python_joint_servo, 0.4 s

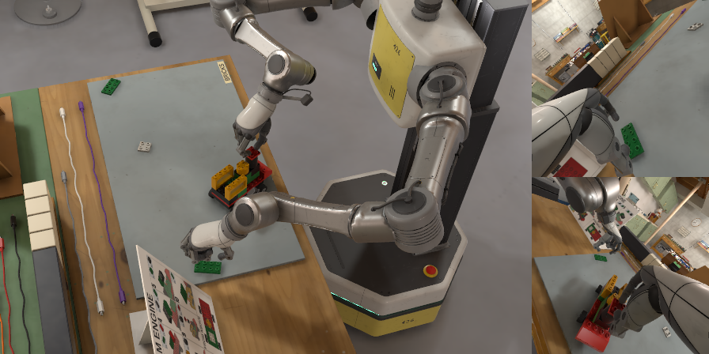R joints 78 31 -74 129 43 -88 84, 515 90 140, 4 1 -100, 88 47 4, 5, tips 17 37 122, 18 68 123, 7 49 68, -12 47 60. L joints 73 74 -91 108 57 -37 51, 689 316 55, 0 0 -100, -95 32 0, 30, tips 14 -18 123, 16 -83 124, 7 -47 80, -11 -43 71. Torso joints 601. Base. Camera 900 1288 1518, -22 -61 -76, -96 29 4
right.servo_j([1.353, 0.538, -1.286, 2.250, 0.745, -1.539, 1.462])
right.gripper.move(0.005)
right.move_thumb(0.017, 0.037, 0.122)
right.move_index(0.018, 0.068, 0.123)
right.move_middle(0.007, 0.049, 0.068)
right.move_ring(-0.012, 0.047, 0.060)
left.servo_j([1.281, 1.294, -1.582, 1.888, 0.999, -0.640, 0.885])
left.gripper.move(0.030)
left.move_thumb(0.014, -0.018, 0.123)
left.move_index(0.016, -0.083, 0.124)
left.move_middle(0.007, -0.047, 0.080)
left.move_ring(-0.011, -0.043, 0.071)
torso.move(0.601)
base.move(0.000, 0.000, 0.000)

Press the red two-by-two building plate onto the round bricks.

right.servo_j([1.352, 0.538, -1.289, 2.251, 0.742, -1.540, 1.463])
right.gripper.move(0.000)
right.move_thumb(0.017, 0.043, 0.120)
right.move_index(0.019, 0.061, 0.120)
right.move_middle(0.007, 0.048, 0.068)
left.servo_j([1.258, 1.281, -1.579, 1.877, 0.972, -0.631, 0.898])
left.move_middle(0.007, -0.047, 0.079)
left.move_ring(-0.011, -0.044, 0.070)
